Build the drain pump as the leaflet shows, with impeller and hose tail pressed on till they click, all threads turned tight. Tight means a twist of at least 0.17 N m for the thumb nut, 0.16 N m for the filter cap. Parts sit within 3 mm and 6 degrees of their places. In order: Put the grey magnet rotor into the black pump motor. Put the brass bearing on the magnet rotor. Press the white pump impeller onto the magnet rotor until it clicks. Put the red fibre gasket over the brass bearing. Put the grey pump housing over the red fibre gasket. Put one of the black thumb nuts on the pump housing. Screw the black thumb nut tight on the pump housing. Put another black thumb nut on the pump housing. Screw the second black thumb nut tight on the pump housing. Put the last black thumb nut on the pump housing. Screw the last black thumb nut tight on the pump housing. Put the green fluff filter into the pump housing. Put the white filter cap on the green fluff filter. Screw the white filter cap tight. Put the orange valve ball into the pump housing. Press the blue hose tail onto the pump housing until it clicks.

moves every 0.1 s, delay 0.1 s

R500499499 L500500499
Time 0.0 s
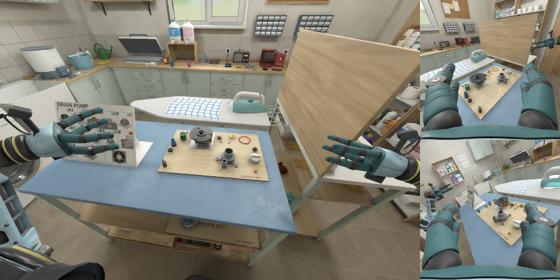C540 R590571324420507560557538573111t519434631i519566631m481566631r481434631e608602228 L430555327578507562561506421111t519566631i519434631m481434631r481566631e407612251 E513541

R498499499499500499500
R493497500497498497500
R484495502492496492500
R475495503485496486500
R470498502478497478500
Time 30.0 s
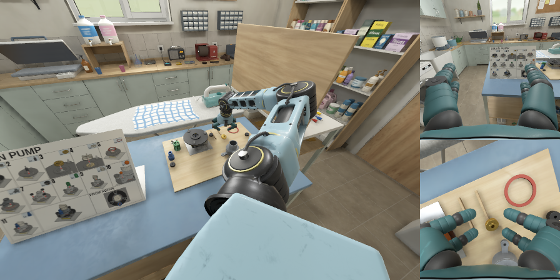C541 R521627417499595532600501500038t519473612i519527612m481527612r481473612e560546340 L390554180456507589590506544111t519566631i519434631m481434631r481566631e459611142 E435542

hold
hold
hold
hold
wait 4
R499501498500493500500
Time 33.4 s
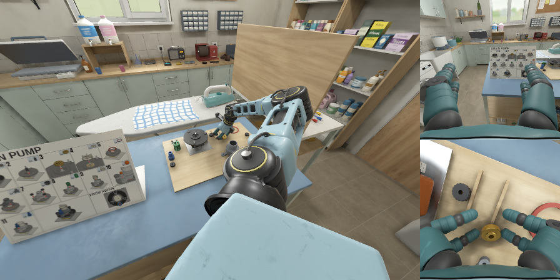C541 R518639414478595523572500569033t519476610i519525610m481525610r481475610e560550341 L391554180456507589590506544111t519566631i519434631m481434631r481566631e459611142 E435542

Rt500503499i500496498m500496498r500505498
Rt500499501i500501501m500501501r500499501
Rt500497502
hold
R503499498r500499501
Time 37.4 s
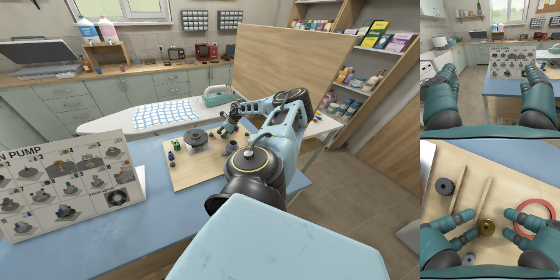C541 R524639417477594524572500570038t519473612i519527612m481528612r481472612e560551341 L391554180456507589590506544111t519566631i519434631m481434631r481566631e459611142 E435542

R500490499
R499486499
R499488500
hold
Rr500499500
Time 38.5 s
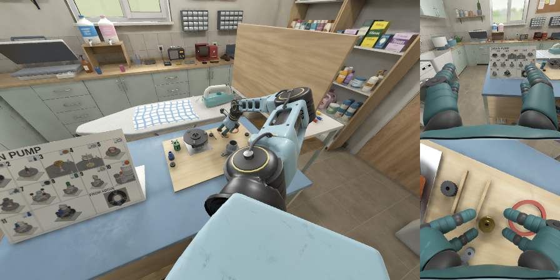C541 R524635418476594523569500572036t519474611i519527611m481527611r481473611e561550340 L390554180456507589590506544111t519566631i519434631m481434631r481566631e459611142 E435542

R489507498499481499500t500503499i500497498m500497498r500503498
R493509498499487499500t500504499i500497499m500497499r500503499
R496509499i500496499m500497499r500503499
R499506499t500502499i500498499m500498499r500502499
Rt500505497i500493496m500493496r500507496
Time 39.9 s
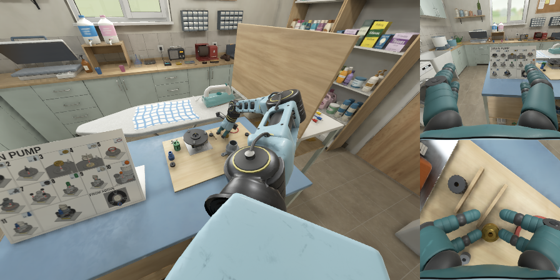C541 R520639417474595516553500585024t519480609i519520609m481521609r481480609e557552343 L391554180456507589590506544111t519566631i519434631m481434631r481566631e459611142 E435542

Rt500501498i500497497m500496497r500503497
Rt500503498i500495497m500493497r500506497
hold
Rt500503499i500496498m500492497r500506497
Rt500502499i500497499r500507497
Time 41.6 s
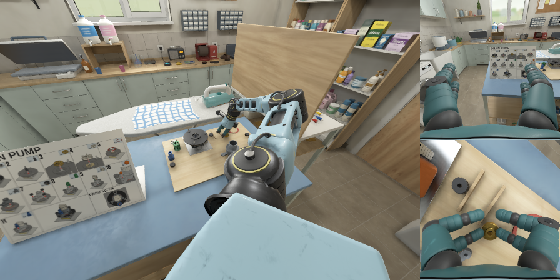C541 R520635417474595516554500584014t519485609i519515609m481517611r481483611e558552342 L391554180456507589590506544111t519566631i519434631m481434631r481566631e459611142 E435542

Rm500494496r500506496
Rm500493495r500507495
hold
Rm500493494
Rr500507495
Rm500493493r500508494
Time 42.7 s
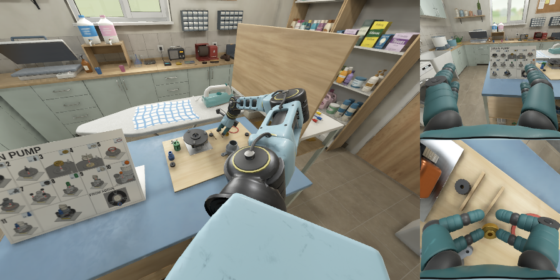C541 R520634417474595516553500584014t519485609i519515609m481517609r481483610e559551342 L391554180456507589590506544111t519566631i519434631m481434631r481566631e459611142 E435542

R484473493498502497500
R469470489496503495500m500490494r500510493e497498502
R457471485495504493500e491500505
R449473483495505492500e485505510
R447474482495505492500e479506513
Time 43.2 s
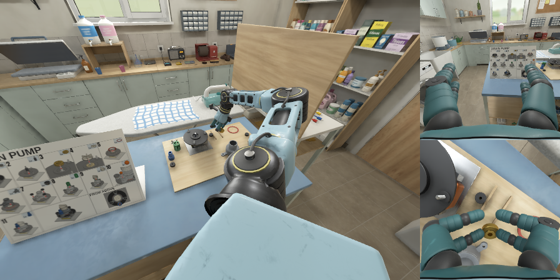C541 R510624414480597513556501583014t519485609i519515609m481517609r481483610e558550342 L390554180456507589590506544111t519566631i519434631m481434631r481566631e459611142 E435542

R447474482495505492500m500489494r500511493
R447473482494505493500r500511492
R447473482494505493500
R448478482493505493500m500488493
R450486483493506492500
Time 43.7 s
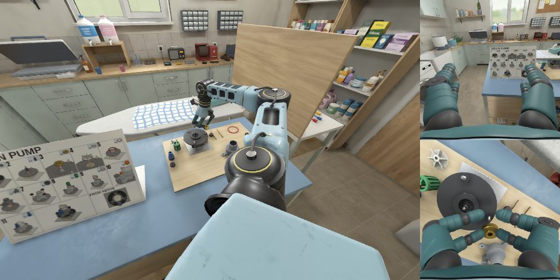C541 R489614406491599506562501578014t519485609i519515609m481517610r481483609e548553348 L391554180456507589590506544111t519566631i519434631m481434631r481566631e459611142 E435542

R460499486493505492500r500512492
R475514491495504493500m500487492
R489520495496503496500
Rm500487491
R501507499
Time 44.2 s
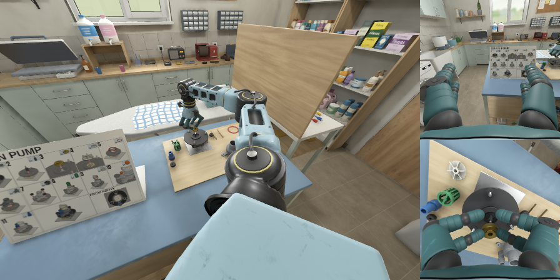C541 R476616402501600498567501574014t519485609i519515609m481517610r481483609e534557352 L391554180456507589590506544111t519566631i519434631m481434631r481566631e460611142 E435542

Rm500486490r500513491
hold
hold
R500509499501499497500m500486489
R500518499501499495500r500514491
R500522499m500485489
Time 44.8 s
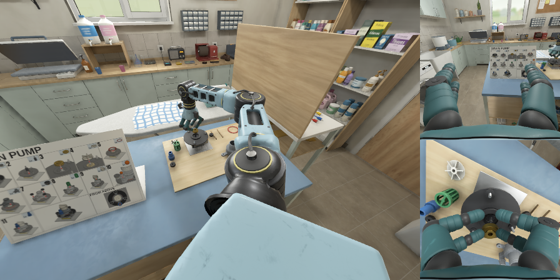C541 R476618402501600498568501574014t519485609i519515609m481517610r481483609e532558352 L391554180456507589590506544111t519566631i519434631m481434631r481566631e460611142 E435542

R501519499m500485488
R501514499
R501511499r500515490
R501507499m500485488
hold
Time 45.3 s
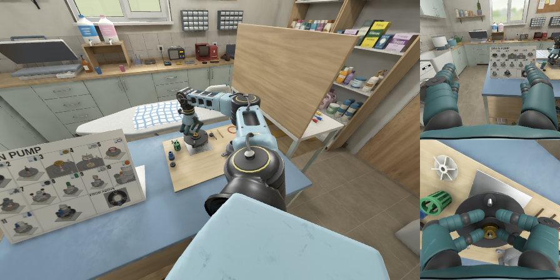C541 R476625402505600498567498574014t519485609i519515609m481517610r481483610e530560353 L391554180456507589590506544111t519566631i519434631m481434631r481566631e460611142 E435542

Rm500484488r500516489
Rm500484487
Rr500516488
hold
R501500499500500500500t500490501i500509501m500492490r500508491
Rm500494490r500506491
Rm500495490r500505491
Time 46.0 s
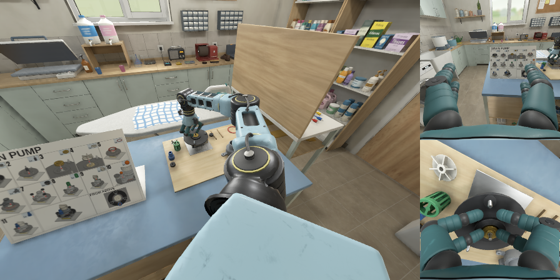C541 R476626402505600498567498574022t519480609i519519609m481517608r481483609e530560353 L391554180456507589590506544111t519566631i519434631m481434631r481566631e460611142 E435542

Rm500496493r500504493
Rm500498496r500503495
Rm500499498r500502497
R500499499m500500499r500501499
Rm500501501r500499500
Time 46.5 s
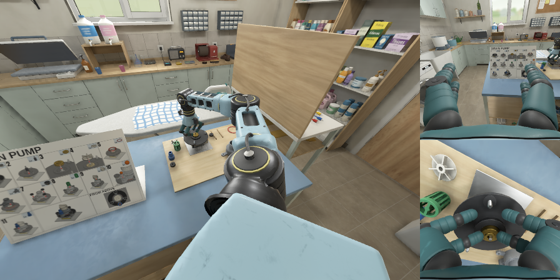C541 R476627402505600498567498574033t519475610i519524610m481518604r481482604e530560353 L391554180456507589590506544111t519566631i519434631m481434631r481566631e460611142 E435542

R500498499m500502502r500498502
R500497499m500503503r500496503
R501496499m500505505r500495505
R501495499m500505504r500495504
R501495499m500504503
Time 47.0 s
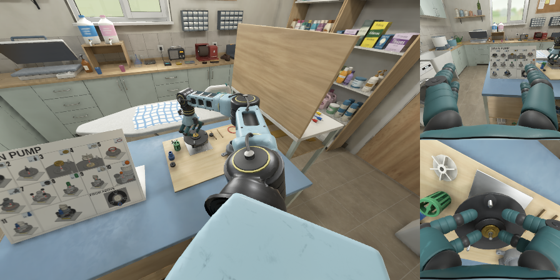C541 R476626402505600498567498574033t519475610i519524610m481521607r481478608e530560353 L391554180456507589590506544111t519566631i519434631m481434631r481566631e460611142 E435542

R500495499
R500496499
hold
hold
R501499499
hold
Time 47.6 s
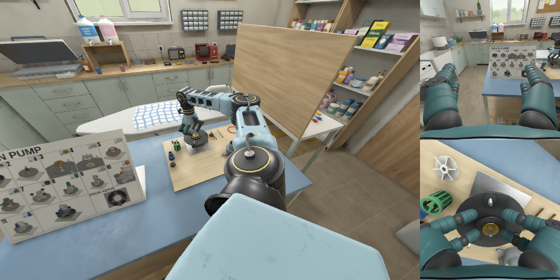C541 R476625402505600498567498574033t519475610i519524610m481524609r481476610e530559353 L391554180456507589590506544111t519566631i519434631m481434631r481566631e460611142 E435542

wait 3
R501499499
hold
hold
R501488499500499500500i500501500m500501500r500499500
R500477499501498501500
R496465499503493504500
R488463498505487507500
R472480498505483509500
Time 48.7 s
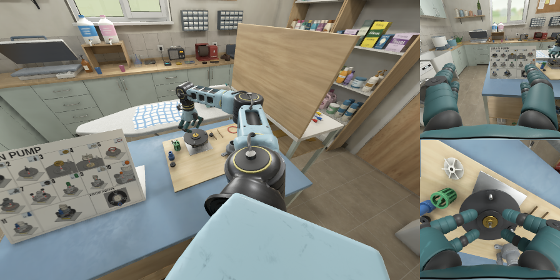C541 R475617402503600500564498577034t519475610i519525610m481525609r481475610e532558353 L391554180456507589590506544111t519566631i519434631m481434631r481566631e460611142 E435542

R457504497505482510500
R445523497505482510500
R441531498505482510500
R443532497504483510500
R450530497504485510500
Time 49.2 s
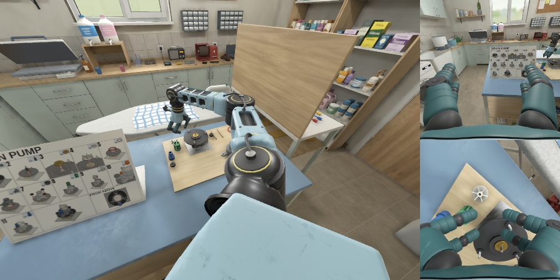C541 R456621402489599506542500591034t519475610i519525610m481525609r481475610e525560353 L391554180456507589590506544111t519566631i519434631m481434631r481566631e460611142 E435542

R464528497503488509500
R479525498502492507500
R491518499
R498510500501498502500
R500503500
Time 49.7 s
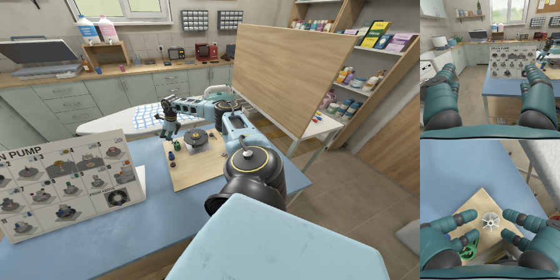C541 R444631401479598506530501595034t519475610i519525610m481525609r481475610e516565352 L391554180456507589590506544111t519566631i519434631m481434631r481566631e460611142 E435542

hold
hold
R500510500
R499521500501501500500
R499526500
R499522500
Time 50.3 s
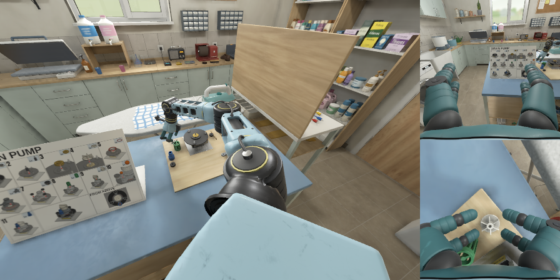C541 R444634402479598506529500596034t519475610i519525610m481525609r481475610e515566352 L391554180456507589590506544111t519566631i519434631m481434631r481566631e460611142 E435542

R500514500
hold
hold
hold
Rt500504499i500496499m500495499r500505499
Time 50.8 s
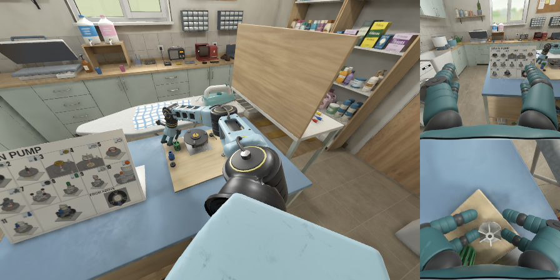C541 R443640402479597507530499595034t519475610i519525610m481525609r481475609e514569352 L391554180456507589590506544111t519566631i519434631m481434631r481566631e460611142 E435542

R501499499m500495500r500505500
Rt500504500i500496500
R501499499t500502499i500497499m500498499r500502499
Rt500505497i500492496m500491495r500509495
Rt500508494i500488491m500486490r500514490
Ri500489492m500485490
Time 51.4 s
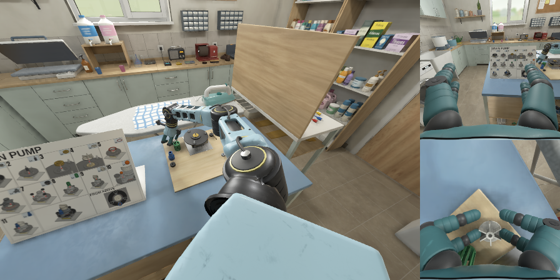C541 R444640402479597507530499595023t519480608i519520608m481523610r481478610e514569352 L391554180456507589590506544111t519566631i519434631m481434631r481566631e460611142 E435542

Rt500498502i500504503m500497499r500503499
Rm500496499r500504499
hold
Rm500495499r500505499
Rm500494498
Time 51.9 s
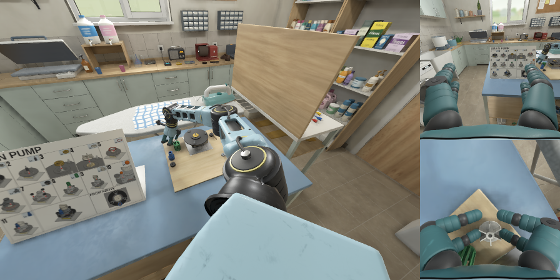C541 R444640402479597507530499595020t519481608i519518608m481523610r481478610e514569352 L391554180456507589590506544111t519566631i519434631m481434631r481566631e460611142 E435542

Rr500506498
R501494499500502501500m500493498
R501483499500504501500m500493497r500507497
R503469499500509501500m500492497
R509457500500518500500m500492496r500508496
R521455499500525500500m500491495
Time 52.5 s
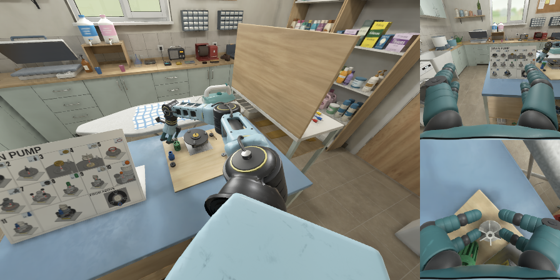C541 R444634402479597509536500593022t519481609i519519609m481522611r481478611e516567352 L391554180456507589590506544111t519566631i519434631m481434631r481566631e460611142 E435542

R539459500500531500500r500509496
R554466500500533500500
R563470501499535500500m500490494r500510495
R564472501499534500500m500489494
R561474501499532499500r500511494
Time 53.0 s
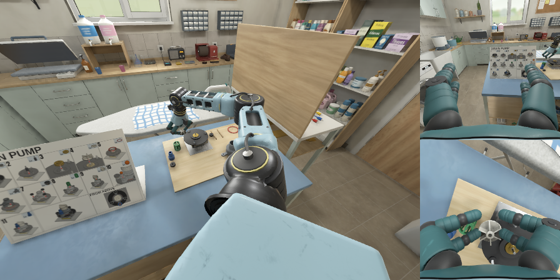C541 R461619402484597517572500569022t519481609i519519609m481522611r481478611e533559352 L391554180456507589590506544111t519566631i519434631m481434631r481566631e460611142 E435542

R551482500499527499500m500489493
R536494500499521499500m500488492r500512493
R521502499499514499500
R510504499m500487492r500513492
hold
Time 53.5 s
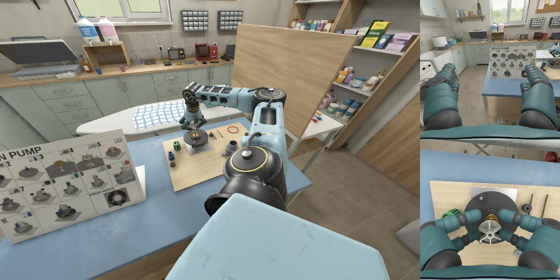C541 R478615403491597521590500543022t519481609i519519609m481522611r481478611e546553349 L390554180456507589590506544111t519566631i519434631m481434631r481566631e459611142 E435542

Rm500487491r500514491
Rm500486491
Rm500486490r500515490
Rm500485490
Rr500516490
Rm500485489r500516489
Rm500484489
R501501499r500517488
R500508500501500501500m500483488
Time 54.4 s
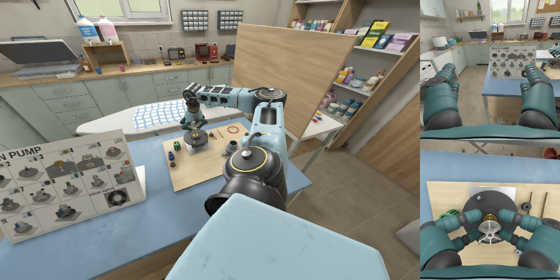C541 R479615403492598520591499541022t519481609i519519609m481522610r481478611e546553349 L391554180456507589590506544111t519566631i519434631m481434631r481566631e460611142 E435542

R500516501502500502500
R500518501m500483487r500518487
R501516501m500482487
R501513500r500519486
R501511499500500501500m500482486
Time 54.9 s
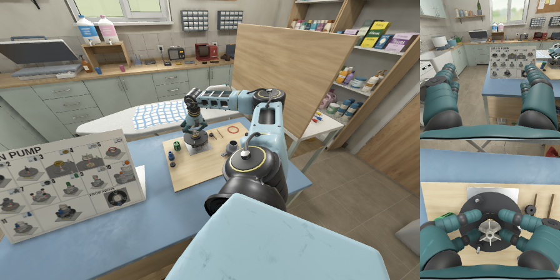C541 R478621403490597522591500541022t519481609i519519609m481522610r481478611e546553349 L391554180456507589590506544111t519566631i519434631m481434631r481566631e460611142 E435542

R501507499m500481486r500519485
Rm500481485r500520484
hold
Rm500480485
Rm500480484r500521483
Rm500479484
R501503499
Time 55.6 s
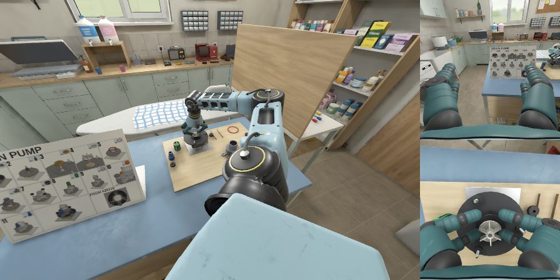C541 R478623404489597522591501541022t519481609i519519609m481522610r481478610e546554349 L391555180456507589590506544111t519566631i519434631m481434631r481566631e460611142 E435542

R501506499r500522482
R501510499m500478483
R500513500r500522482
R501514500m500477483r500522482
Rr500523482
R501512500m500476483
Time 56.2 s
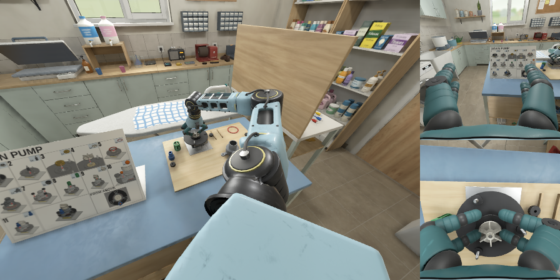C541 R478624404489597522591501541022t519481609i519519609m481523609r481478609e545554350 L391555180456507589590506544111t519566631i519434631m481434631r481566631e459612143 E435542

Rm500475483
Rr500524482
Rm500474483
Rr500525482
R501507500
R501502500r500526482
R501497500
R501493500
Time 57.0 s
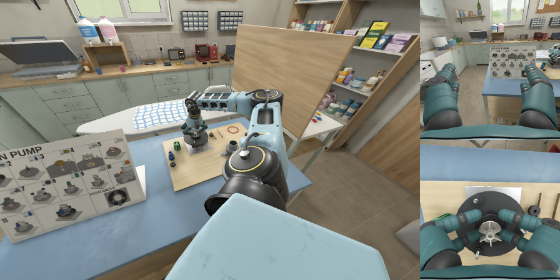C541 R478624404490597521591501541022t519481609i519519609m481523609r481478609e545554350 L391555180456507589590506544111t519566631i519434631m481434631r481566631e460611143 E435542

hold
hold
R500496499r500525479
Rm500473479
Rm500473478
